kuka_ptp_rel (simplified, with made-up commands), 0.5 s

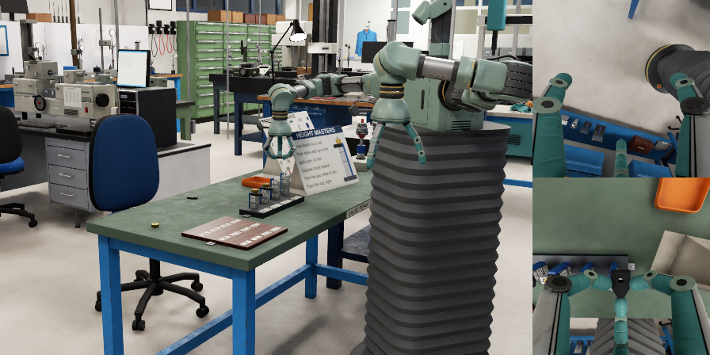R joints 75 74 -82 108 -128 102 -7, 417 -427 147, 0 0 -100, -98 -18 0, 26, tips 0 -22 132, 18 10 132, -18 10 132. L joints 113 71 -101 106 -122 122 -97, 425 418 303, 0 0 -100, 0 -100 0, 142, tips 0 82 147, 71 -41 147, -71 -41 147. Torso joints 431. Base. Camera 1177 1755 582, -30 -93 -22, -95 31 1

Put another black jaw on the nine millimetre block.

R: PTP_REL {A1 -0.52, A2 -10.11, A3 0.08, A4 0.59, A5 -3.74, A6 1.97, A7 9.07}
R: GRIP(11.6)
L: PTP_REL {A1 -0.04, A2 -0.01, A3 0.02, A4 0.02, A5 0.00, A6 -0.05, A7 0.06}
